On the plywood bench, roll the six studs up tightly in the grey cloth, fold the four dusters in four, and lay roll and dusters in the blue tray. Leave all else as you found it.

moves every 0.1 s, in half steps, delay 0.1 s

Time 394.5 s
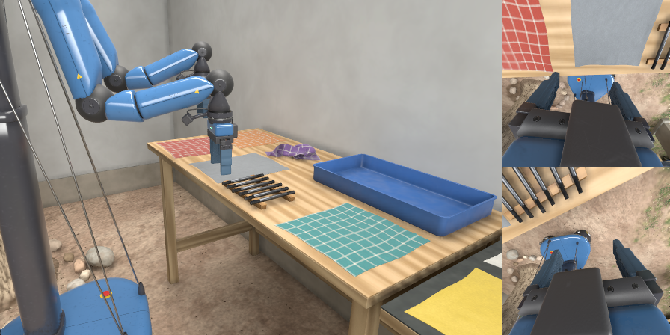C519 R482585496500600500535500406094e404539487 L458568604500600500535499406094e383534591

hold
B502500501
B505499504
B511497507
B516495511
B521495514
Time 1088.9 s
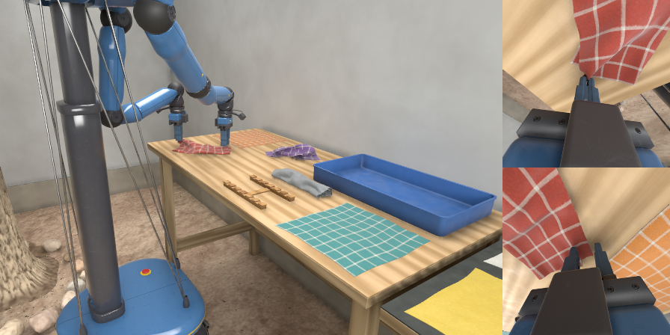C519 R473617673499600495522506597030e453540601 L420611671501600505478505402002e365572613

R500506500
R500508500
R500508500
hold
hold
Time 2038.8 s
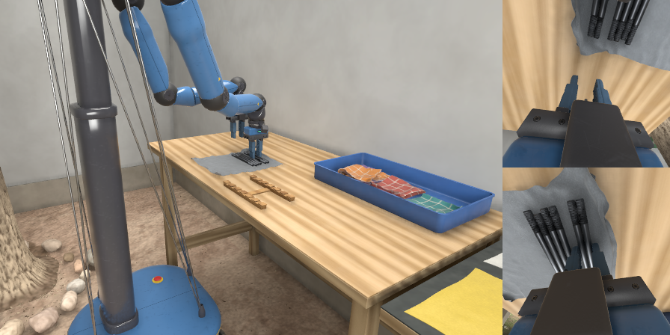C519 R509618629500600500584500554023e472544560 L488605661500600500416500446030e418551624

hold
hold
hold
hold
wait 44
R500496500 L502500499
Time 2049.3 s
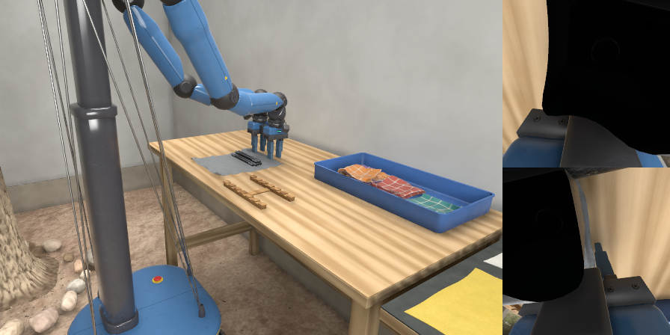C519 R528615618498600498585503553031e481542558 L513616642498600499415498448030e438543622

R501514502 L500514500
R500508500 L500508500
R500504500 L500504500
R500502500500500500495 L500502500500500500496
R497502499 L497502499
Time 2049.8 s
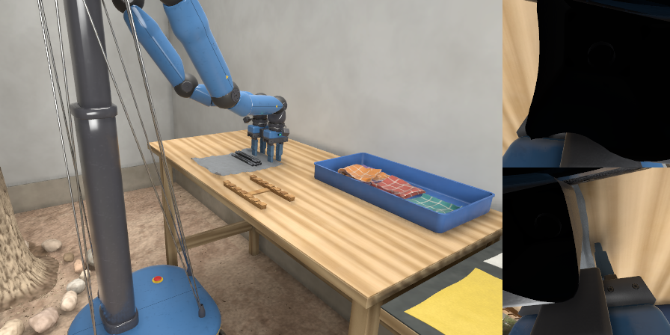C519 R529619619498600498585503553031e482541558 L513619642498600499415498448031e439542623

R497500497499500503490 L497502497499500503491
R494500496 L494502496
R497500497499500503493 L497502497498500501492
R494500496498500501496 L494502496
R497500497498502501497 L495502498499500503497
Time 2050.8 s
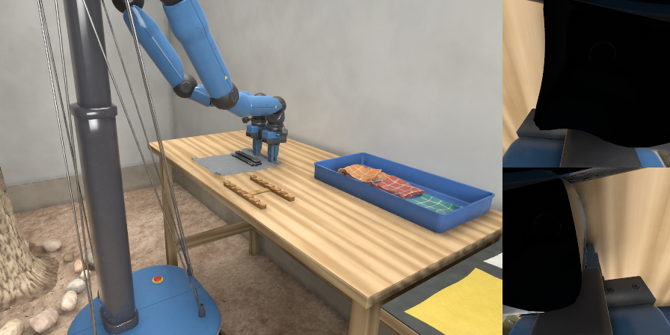C519 R526619617496600497585505553007e481542558 L511619641496600497415495448002e438543622

hold
L497502499
hold
hold
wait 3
R500496500 L498498501
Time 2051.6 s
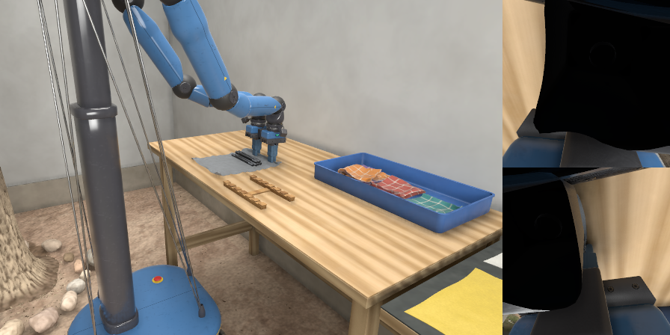C519 R526619617496600497585505552002e480543557 L510619640496600497415495448002e437543622

R500490500502500499500 L498494501502500499500
R497484499503498497500 L500486500505500496500
R497480497504498494500 L499478498504500494500
R497474497505500491500 L494474496505500491500
R494472496506500489500 L493472494506500489500
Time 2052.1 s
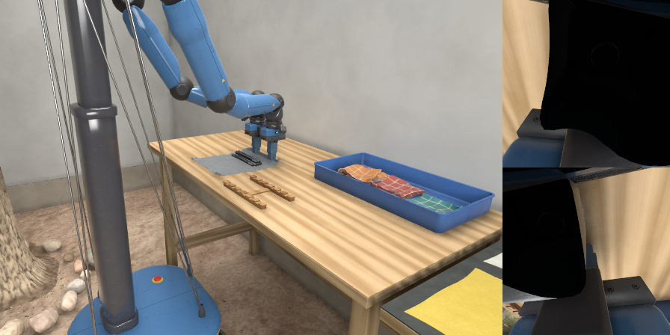C519 R526615616499600500585501553002e478545555 L510616640499600500415499448002e434545621

R489470494508500488500 L490470493508498488500
R485470491508500488500 L485470491508498488500
R482472488510500487500 L482472488510500487500
R478474485509500485500 L479476487509500485500
R475478483509498485500 L476480484509498485500
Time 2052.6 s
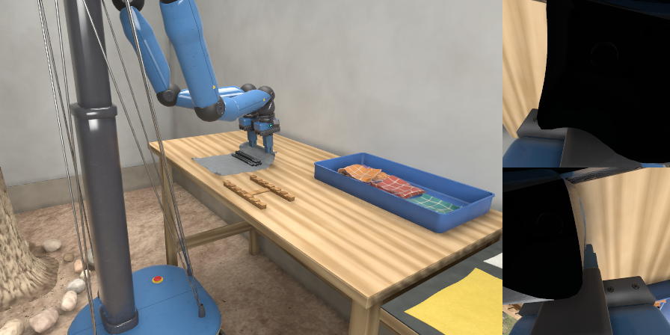C519 R522607614511599508584486553002e470550546 L506608638512599508416514448002e422550617

R473484483509498485500 L475484483509498485500
R473490483509500485500 L473488483511498484500
R470492482509500485500 L472492482511500484500
R472498482511500484500 L472498482509500485500
R472502482511500484500 L475502483509498485500
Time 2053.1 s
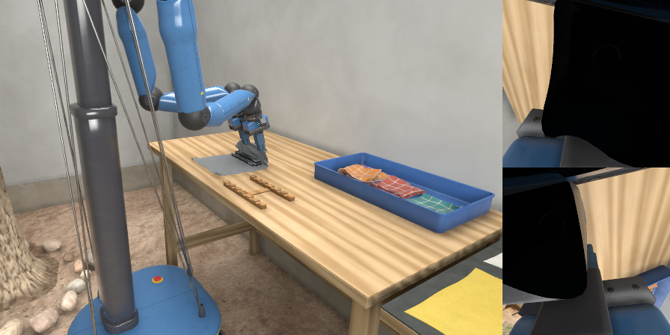C519 R514603609525595516580470551002e459555533 L499604633526595517420531449002e406555612

R475506483509500485500 L476506484509498485500
R477508486509498485500 L478508485510500487500
R479510487510498487500 L479510487508500488500
R484512488508500488500 L483512490508500488500
R487514490508500488500 L485512491510500487500
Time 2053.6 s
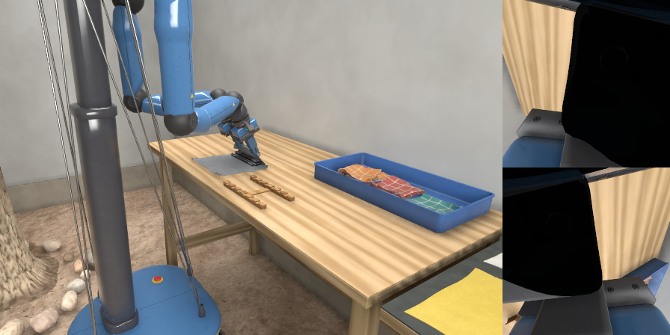C519 R508606605538589524575455549002e451556520 L492607629538589525425545451002e392556610

R488514492508500488500 L490512491509500485500
R489514494508500488500 L490514493507500486500
R491516495510500487500 L491514495508500488500
R494514496510500487500 L494514496509500490500
R496514495508500488500 L496514495506502489500
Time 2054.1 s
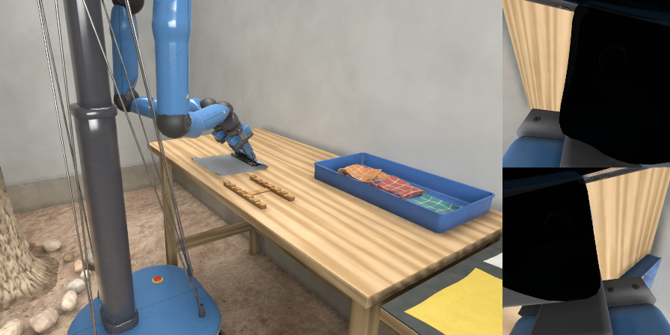C519 R505610603548582531569443544002e448555512 L490610627548582532432558455002e382555610

R497514497506500489500 L495514498506502489500
R497514497507500490500 L495512498507500490500
R497510499507500490500 L497510499507500490500
R497508499505500491500 L499508498505500491500
R500506500504500494500 L499506498503500492500
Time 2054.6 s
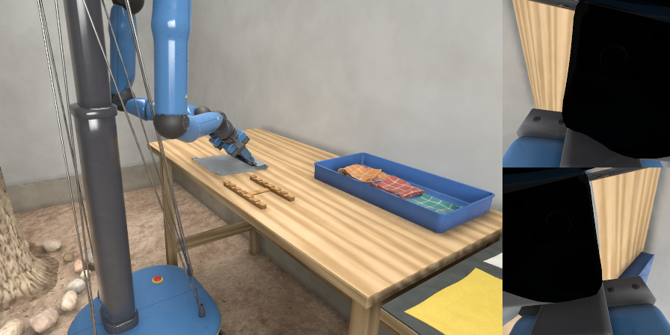C519 R504613603556575536563433541002e447555507 L489614627556574536437567460002e378555611

R500506500504500494500 L500504500504500494500
R500504500504500494500 L500502500505500496500
L500502500503500497500
hold
R500500500
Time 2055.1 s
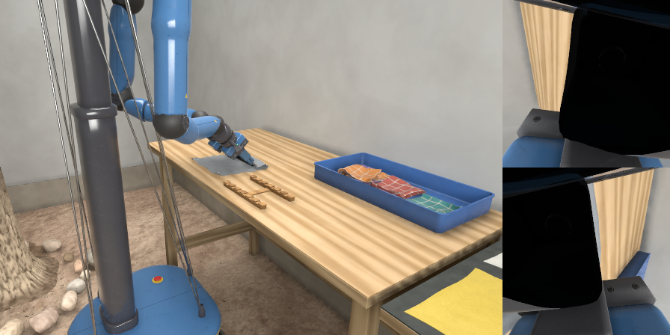C519 R504614603559571538560430539002e447555506 L489615627559571539441571462002e377555612

hold
hold
R499500498502500499511 L500500500500500500510
hold
hold
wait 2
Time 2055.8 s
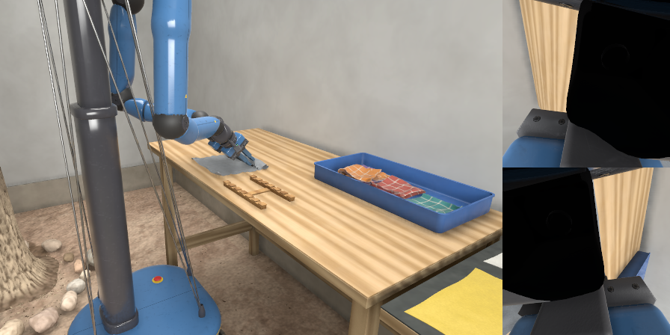C519 R504615603559571539560429538013e447555506 L489615627559571539441571462002e377555612

hold
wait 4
R500498500498500501500
R500500500497500503500 L500500500497500503500
R498500501494500507500 L497500499495500509500
R498500501490500513500 L497500499493500514500
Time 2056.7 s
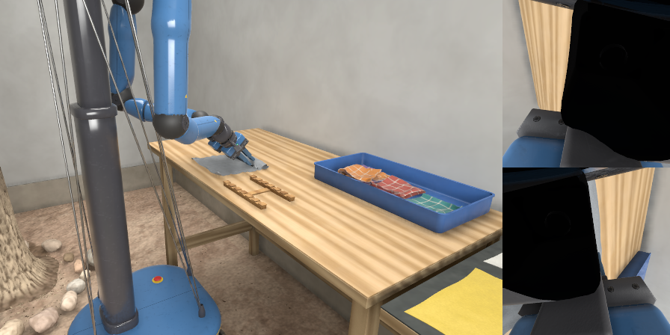C519 R504615603558572538560430539013e447555506 L489615627559572538440570461012e377555612

R497502499488500518500 L497502499488498518500
R497502497486500523500 L497502497484498522500
R497502497483500527500 L494502496483500527500
R496502495482500528500 L494502496483500527500
R494502496483500527500 L494504496483500527500
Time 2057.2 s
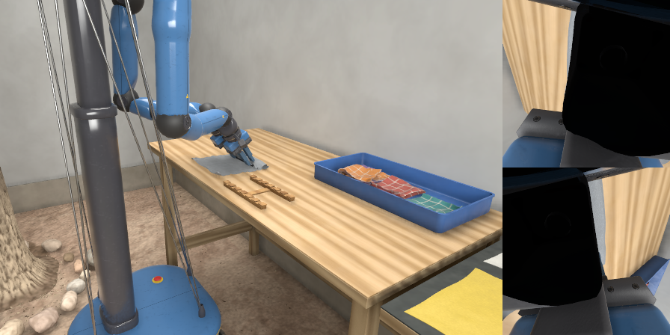C519 R503615602544585528572448546013e448555512 L488615626544585529429552454012e383555610

R492502497484500524500 L494504496484500524500
R494502496485500520500 L494502496485500522500
R494504496488500516500 L491504495488500518500
R493506494491500515500 L491504495491500515500
R490504493493500514500 L491504495492500512500
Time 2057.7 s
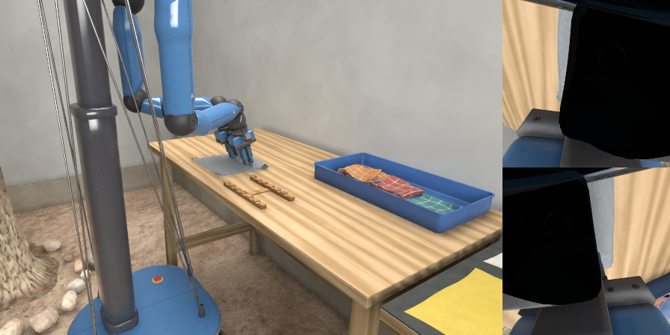C519 R502616601525596516580471552013e452556521 L486617625524596516420529448012e392556610

R490504493492500512500 L491504495492500512500
R490504493491500510500 L490504493491498510500
R488502492493500510500 L490502491493498510500
R485498491495500509500 L485500491495500509500
R484496489496500506500 L483496490496500506500
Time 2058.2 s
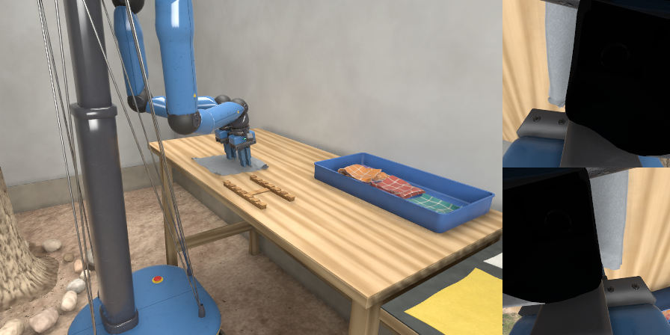C519 R499617599514599509583484554013e453556524 L484618623514599509418517446012e396556611

R482494488496500506500 L479494487496500506500
R479494487496500506500 L478494485496500506500
R477494486497500503500 L478494485498500505500
R474494485497500503503 L476494484497500503503
R471494484497500503500 L473494483497500503500
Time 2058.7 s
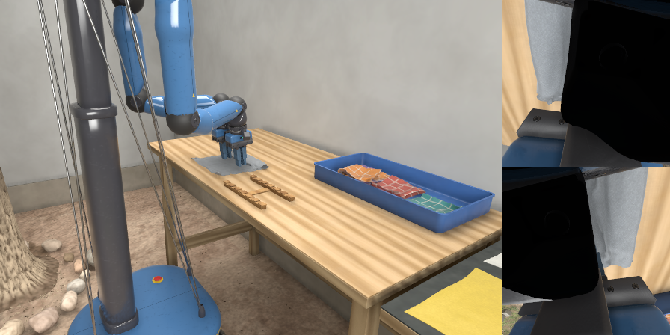C519 R494616596508599506583490554013e452556522 L479616620509599506417510446012e394556610

R469494483497500503505 L469494485498500505505
R466494482498500505500 L467492484497500503500
R466492482498500505503 L464494483497500503503
R463492481497500503500 L464494483497498503500
R462492484497498503503 L464494483497498503503
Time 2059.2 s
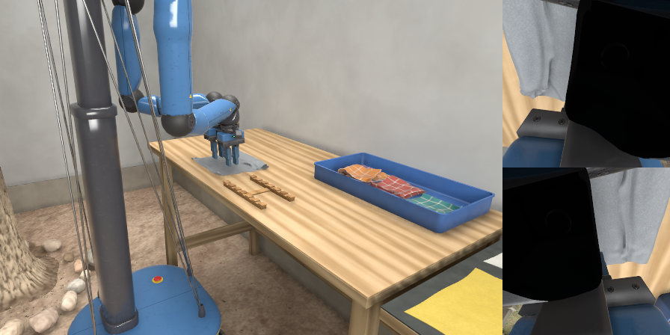C519 R485614591504600503584495554021e450556516 L469614615505600503416506445020e387556610

R464494483497498503500 L464494483497500503500
R465494485497500503503 L465494485497500503503
R465494485497500503500 L466494487499500503500
R467496484 L468494486499500503503
R472496486499500503500 L470494487499498503500
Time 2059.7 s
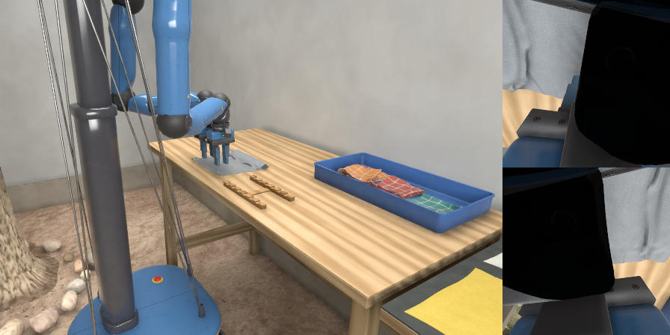C519 R475612587502600500583498555027e448555511 L460613611502600501417503445026e378555610

R475494489499500503504 L475494489499498503500
R479496492 L479498492
R482498493 L484498494
R489498496 L489498496
hold
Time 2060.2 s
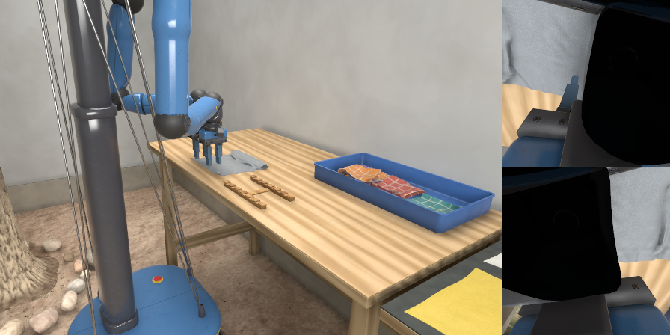C519 R468611584501600500583499555031e448555507 L453612608500600501417501444029e373554611

hold
hold
hold
R500508500 L501508502
R497516499 L498516501500502500500
R497520499502500499500 L498520501501502497500
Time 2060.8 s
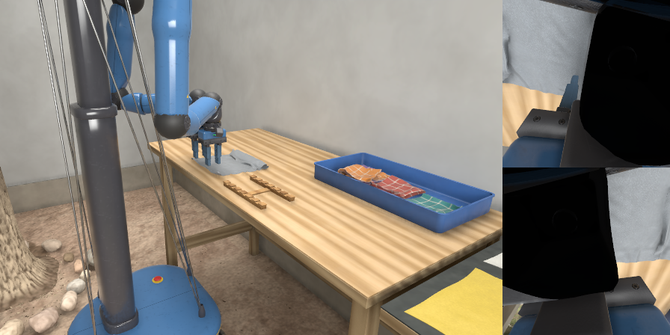C519 R468612584500600500583500555031e448555506 L453612608500600501417501444029e373554611

R498522501503502497500 L498522501501502497500
R498522501 L498522501501502497500
R498518501 L498518501
R499512503 L500512500
R500508500 L500508500
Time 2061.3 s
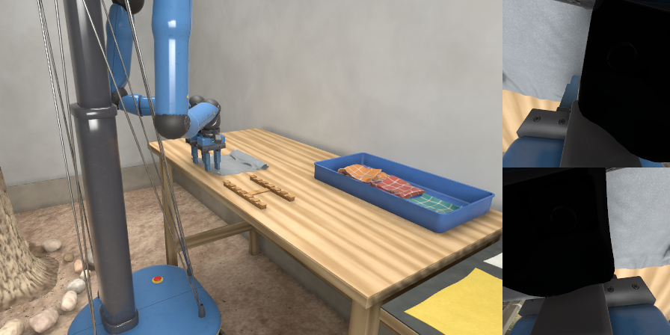C519 R467618584502600501584498555031e448555506 L452618608502600501416503445029e371553611

R500506500 L500506500
R500504500502500499495 L500504500500500500497
R503502501 L503504501502500499500
R503500503501500497490 L503504503502500499492
R506500504 L507504506501500497500
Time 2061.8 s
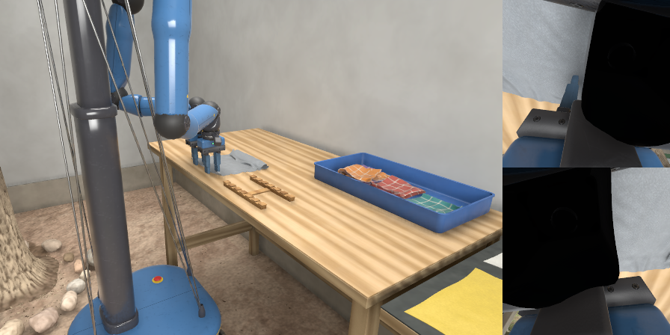C519 R467619584502600502584497555031e448555505 L452619608502600502416503446027e371553611

R506500504500500500490 L509504505501500497492
R506500504502500499500 L510504507503500497500
R506500504501500497493 L507504506503500497497
R503500503 L507504506
R503502503500500500495 L507504506502498499494
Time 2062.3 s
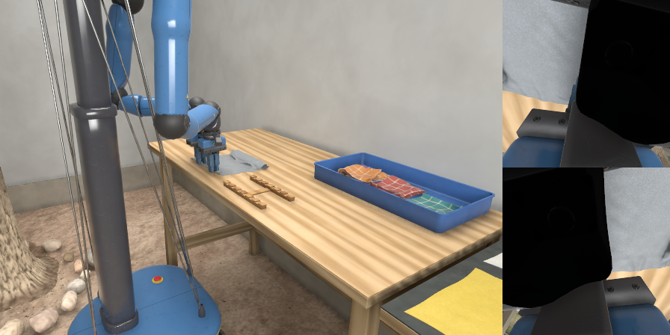C519 R469619585504600503584495554010e448555506 L453619609504600502416505446012e371553611

R506500504500500500495 L510504507502498499494
R509502505 L509504505
L506504504
hold
hold
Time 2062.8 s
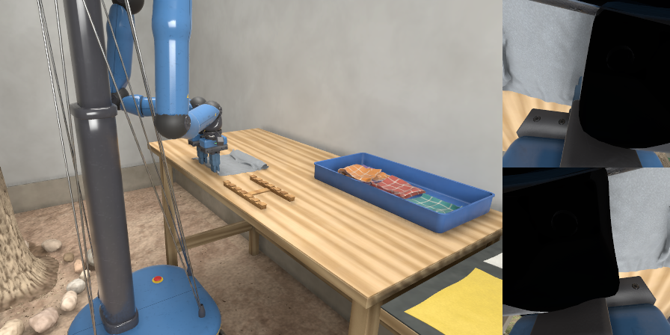C519 R470619586505600503584495555002e448555507 L455619610505600503417506445005e373554611

hold
hold
R500496500 L498500501
R500490500502500499500 L498494501502500499500
R500480500503500497500 L500482500503500497495
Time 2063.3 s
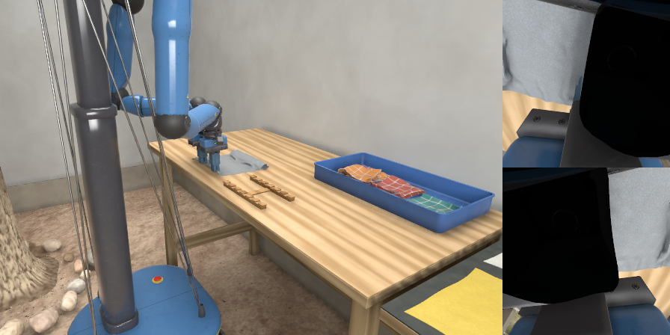C519 R470618586505600503584494554002e448555507 L455619610505600503417506445003e373554611

R499472498502500495500 L500470500502500495500
R502464499504500494500 L500464500504500494500
R505458502504500494500 L503458501504500494500
R509452505506500493500 L508454503506500493500
R512448508505500491500 L512450508506500493500
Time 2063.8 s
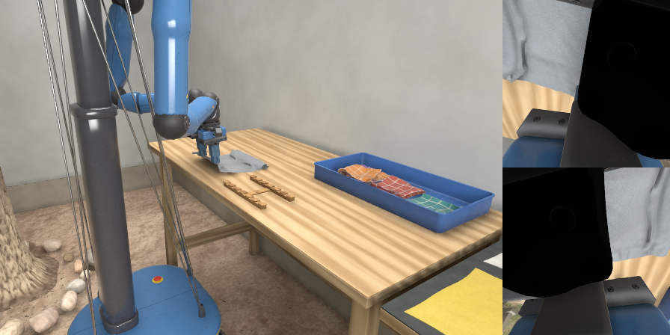C519 R471609586510599506583488554002e448554504 L455610610510599507417512445002e370553612

R517446510505500491500 L517448510505500491500
R522446515505500491500 L523446514507500490500
R528446518504500494500 L527446517506500493500
R533446520503500497500 L532448519
R539450524 L539452524
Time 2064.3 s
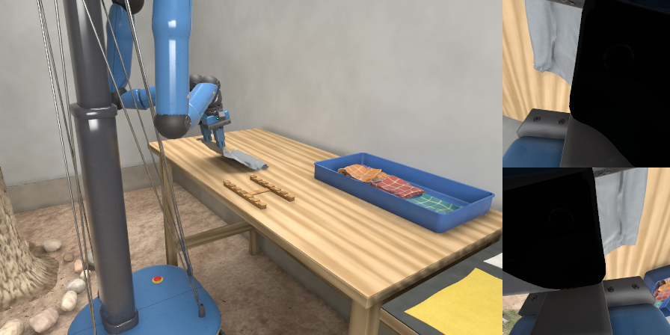C519 R477594590517598511582480553002e448555507 L461595614517598511418521446002e372554611

R543456527 L543454527
R545460528 L545460528
R549464531 L548466529
R551470532498502501500 L549472531
R552476534 L551476532499500503500
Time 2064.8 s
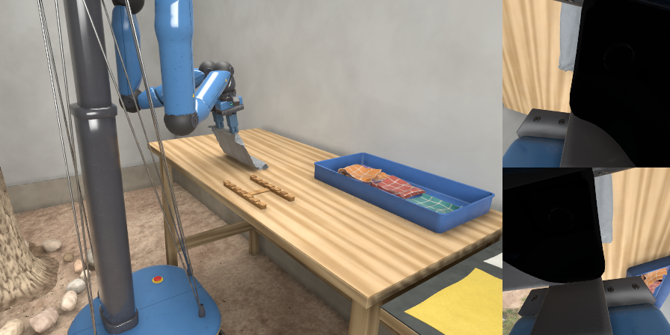C519 R489583597517598511582480553002e451556520 L474584622517598511418521446002e388556610

R551482532497500503500 L551482532497500503500
R550486530 L549486531497500503500
R546490530497500503500 L545490528497500503500
R541494528497500503500 L542494525499500503500
R539498524497500503500 L536498523499500503500
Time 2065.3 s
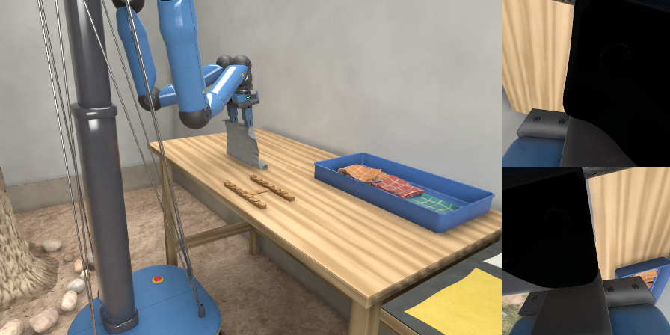C519 R503579606513599509583484554002e459554536 L487580630514599509417516446002e406555612

R536500522 L534500522499500503500
R530502519499500503500 L530502519499500503500
R527504517 L526504515499500503500
R521504513 L521504513
R515502509500500500500 L517504508
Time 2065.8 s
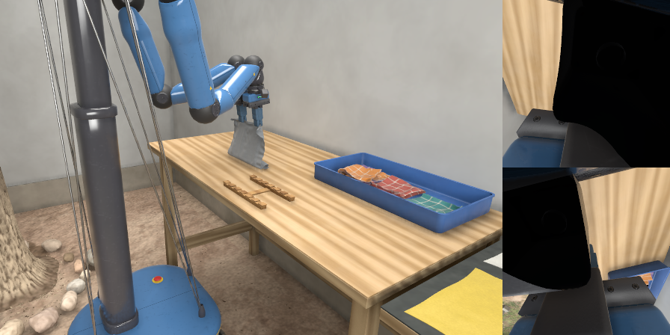C519 R512580612511599507583487554002e466551544 L496581636511599507417513446002e416552615

R509502505 L511502504500500500500
R506500504500500500500 L505500502
hold
hold
hold
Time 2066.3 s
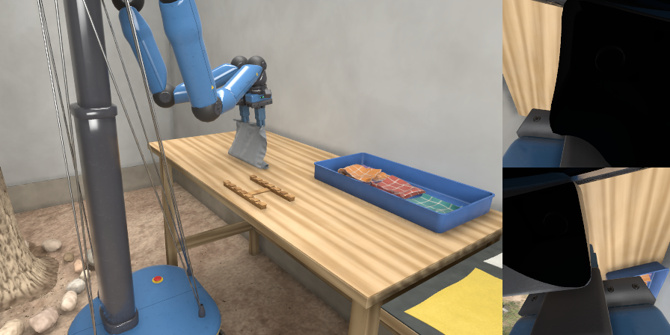C519 R514580613510599507583488554002e468551546 L498581637511599507417513446002e419552616

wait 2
R500500500
R503502501 L503500501498500501500
R506502504 L506502504
R512504508 L512506508
R518508512499500503500 L519508514
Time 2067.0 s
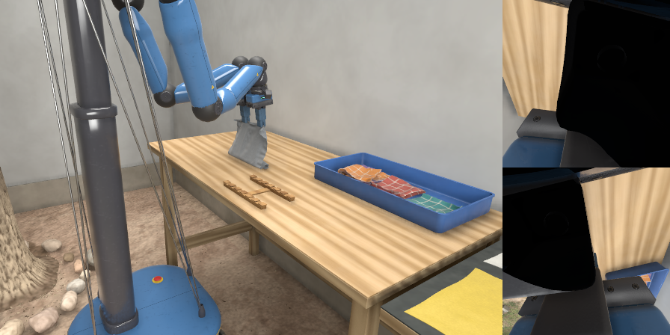C519 R515581613510599507583488554002e468550546 L499582637510599506417512446002e420551616

R524514516 L522512516501500502500
R530518518498500501500 L528518518499500503500
R530522519498500501500 L530522519
R533524520499500503500 L531524521498500501500
R530528519 L530528519
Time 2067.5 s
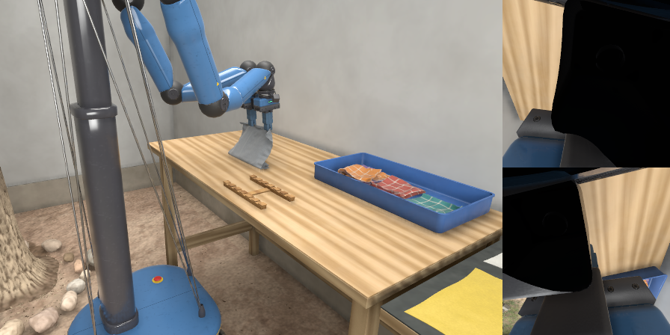C519 R522586618508600505584490554002e473548551 L506587642508600506417510446002e426549619

R528532518 L530530518498500501500
R528534518499500503500 L525534517499500503500
R524536516 L524534516
R522536515498500501500 L522536515498500501500
R518536512498500501500 L518536512498500501500
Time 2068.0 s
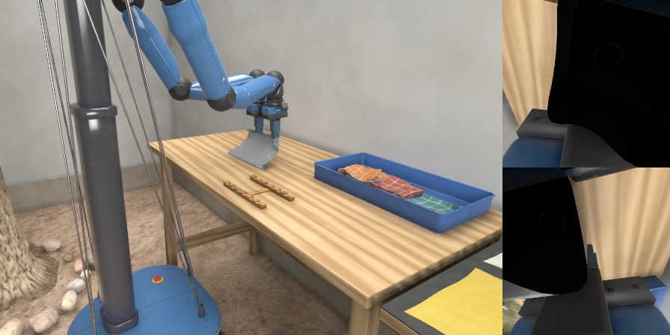C519 R529594623506600504584493554002e478544557 L513595647506600504416508446002e433545622

R516536511499500503500 L516534511499500503500
R512538508499500503500 L512536508499500503500
R511536506499500503500 L510534507499500503500
R509534505499500503500 L506534504499500503500
R505532502 L506532504498500501500
